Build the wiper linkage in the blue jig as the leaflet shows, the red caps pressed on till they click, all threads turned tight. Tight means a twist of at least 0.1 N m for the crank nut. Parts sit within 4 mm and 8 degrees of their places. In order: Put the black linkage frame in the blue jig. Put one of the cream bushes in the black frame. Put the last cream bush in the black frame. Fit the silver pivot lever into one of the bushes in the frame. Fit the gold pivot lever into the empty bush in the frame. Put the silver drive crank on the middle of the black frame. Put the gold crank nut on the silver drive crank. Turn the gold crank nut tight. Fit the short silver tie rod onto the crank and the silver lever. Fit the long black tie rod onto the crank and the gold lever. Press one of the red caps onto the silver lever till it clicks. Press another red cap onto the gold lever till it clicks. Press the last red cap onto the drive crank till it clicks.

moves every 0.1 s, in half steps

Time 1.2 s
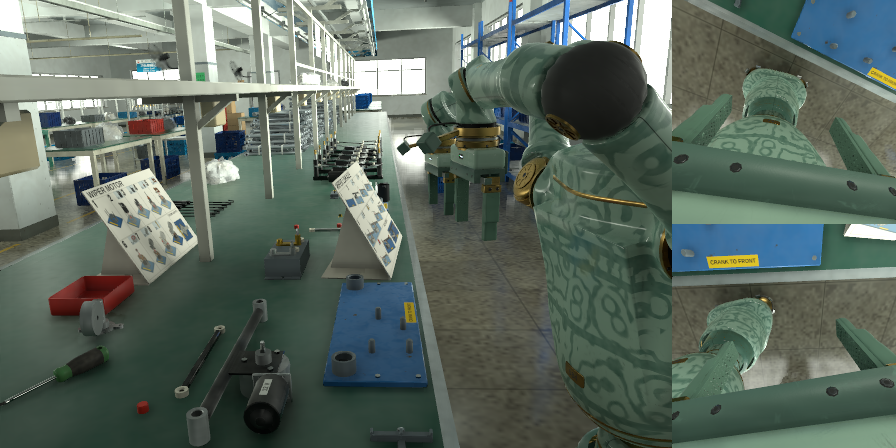C514 R557569551500600500490500599110e624498576 L553554455500600500489500599110e562501383

hold
hold
R498500502498504502500
R493502507494508503500e502522520
R487506513487514505500e502540534
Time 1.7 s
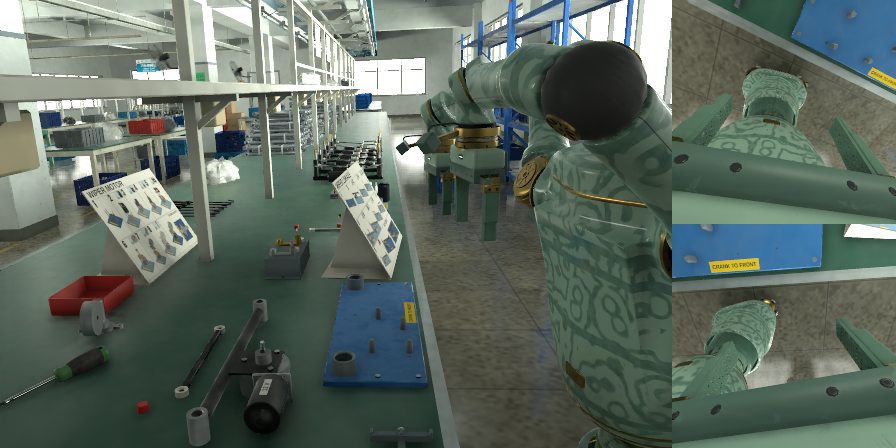C514 R556569552499600497494503600110e624500577 L553554454500600500489500599110e562501383

R482510516483518504500e499554544 L502498500
R476516516479522504500e495566550 L502498500
R470522515477524504500e486580555
R463530512476524502500e476592556
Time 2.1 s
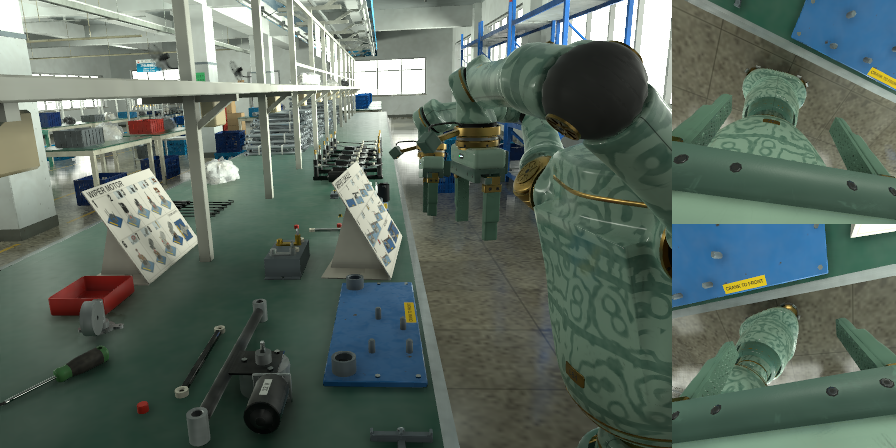C514 R550573555494598482510518598110e623514588 L553554455500600500489500599110e562501382

R455536505474524499500e460600552
R448544497476524496500e445606547
R441550484479520490500e426602537
R435552469481516488500e407598523
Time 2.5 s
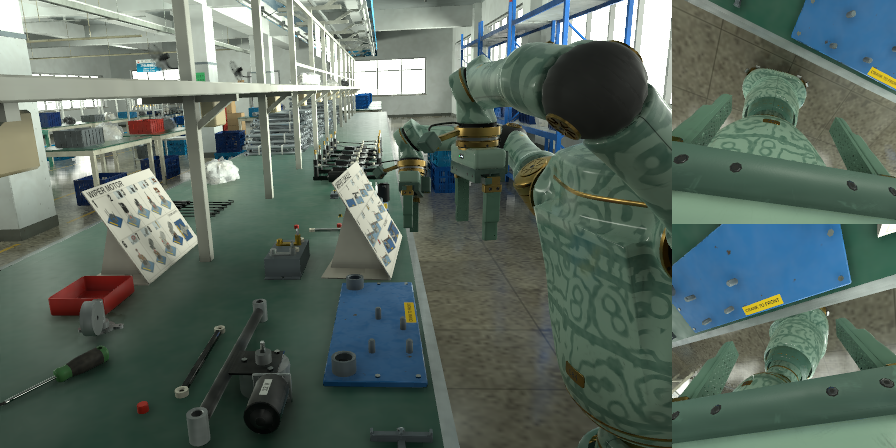C514 R539584553496594466527534590110e611535598 L553554455500600500489500599110e562501382

R428550456487514487500e396588511
R427544444495510485500
R428538436503506486500e375554481
R431530431511504487500e379534469
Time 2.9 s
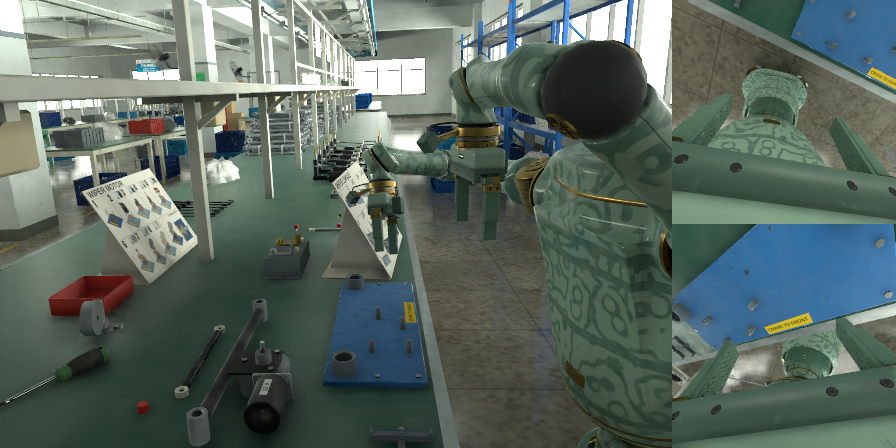C514 R523593540504593465536532588110e587552597 L553554455500600500489500599110e562501383

R433520431517502492500e382512458
R436512435523502496500e391496450
R444504442526502499500e405484448
R449496448528504503500e419474447
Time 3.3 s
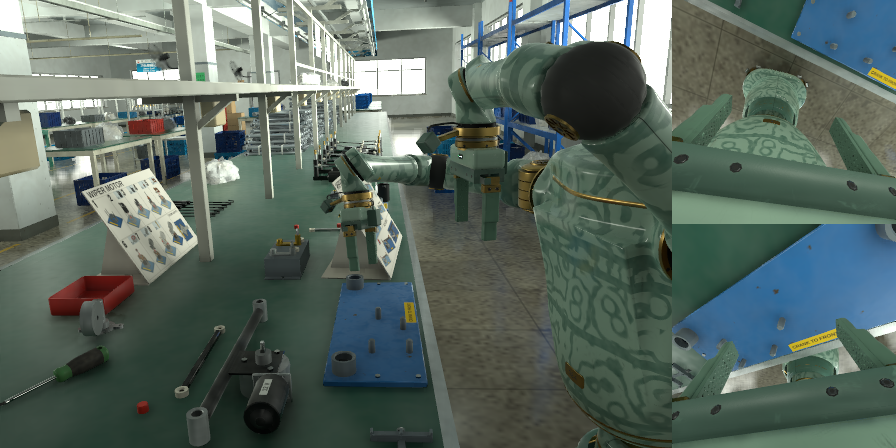C514 R510595527507598481539515591110e563552586 L553554455500600500489500599110e562501383

R456492457526504505500e433470449
R463490468523504506500e445472452
R470490475519502506500e460476462
R480490484515502508500e475480473
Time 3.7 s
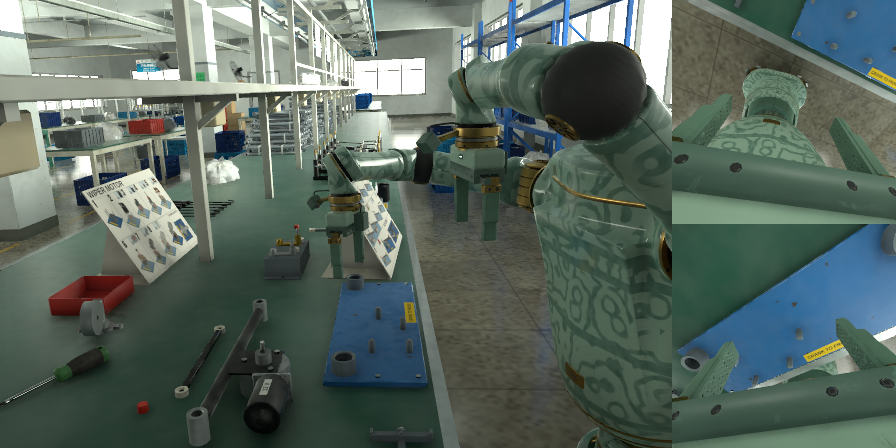C514 R502594520502600498540501591110e551546576 L553554454500600500489500599110e562501383

R489492491510502505500e488484485
Re495494493
hold
hold
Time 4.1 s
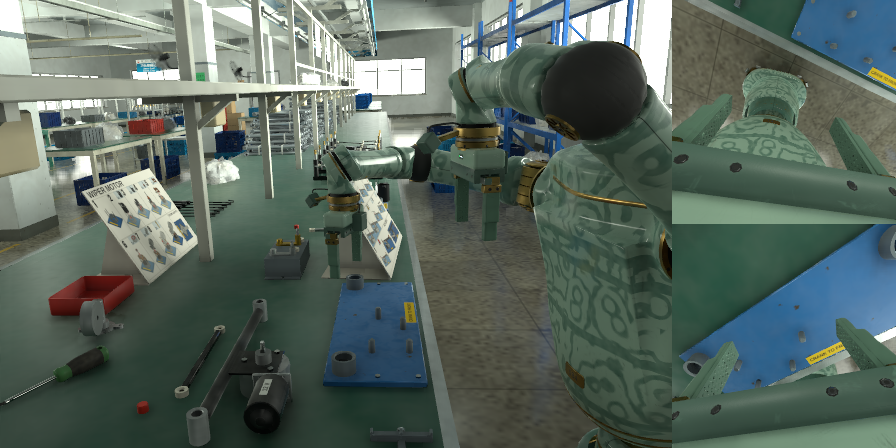C514 R501593520501600501541499591110e549544574 L553554455500600500489500599110e562501383

hold
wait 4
R502498500
hold
hold
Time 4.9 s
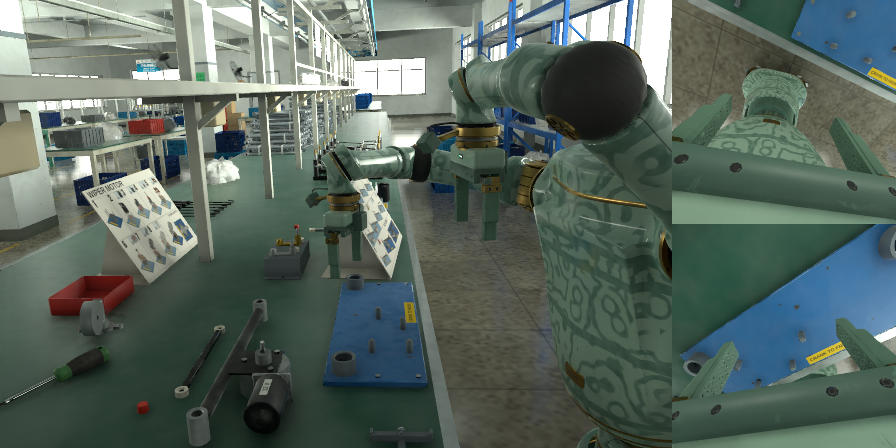C514 R501593520501600500541499591110e549544574 L553554455500600500489500599110e562501383

R542498518
R582496539
R601496551
R601496551
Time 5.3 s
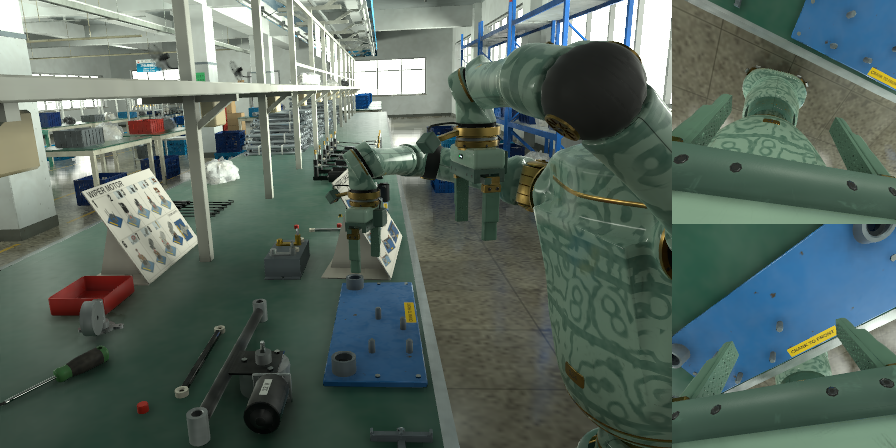C514 R515592526500600500541500591110e560544584 L553554455500600500489500599110e562501383

R600498549
R594498544
R561498528
hold
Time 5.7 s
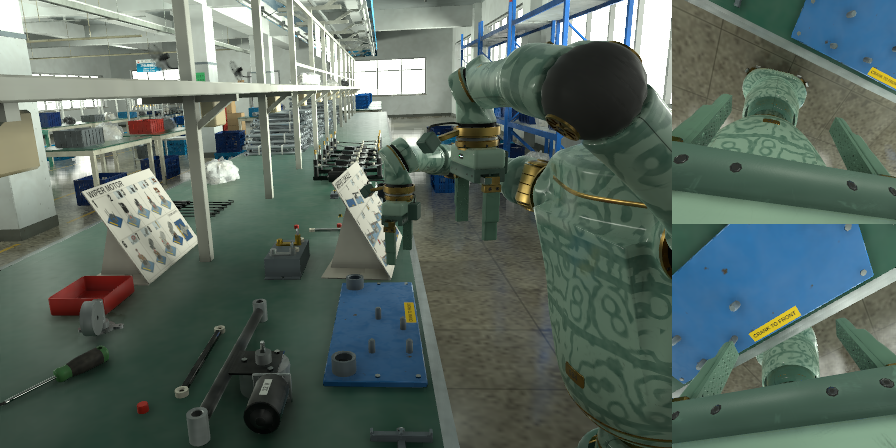C514 R532592535500600500541500591110e576546593 L553554455500600500489500599110e562501382

R504500500
hold
L502500500
hold
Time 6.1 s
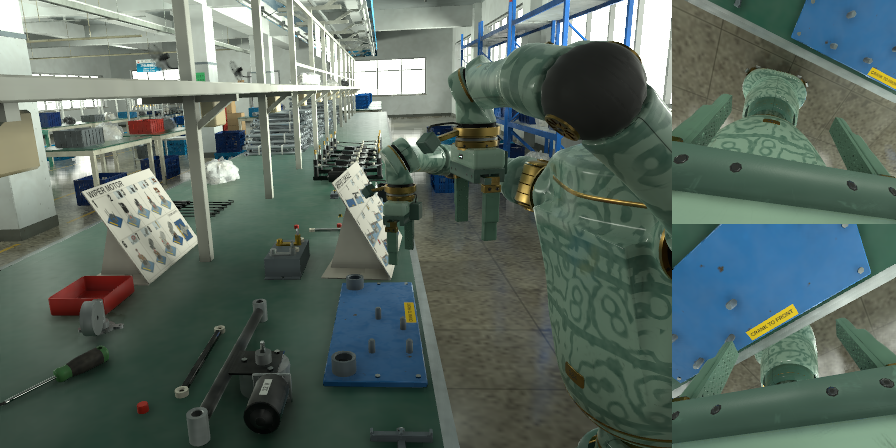C514 R532592535501600500541500591110e576546593 L553554455500600500489500599110e562501383

R500500500e500492500 Le498496500
Re502484498 L500502500e498492500
R500500500e504480498 Le498488500
Re504478498 Le498488500
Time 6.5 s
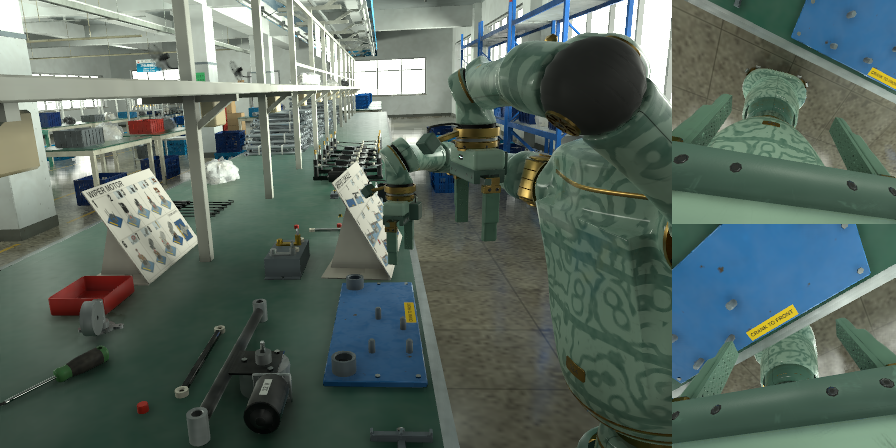C514 R532592535501600500541499591110e576544593 L553555455500600500489500599110e562500383

Re504474498 Le498486500
Re504472498 Le498486500
Re504472498 L502500498e498484500
Re504470496 Le498484500
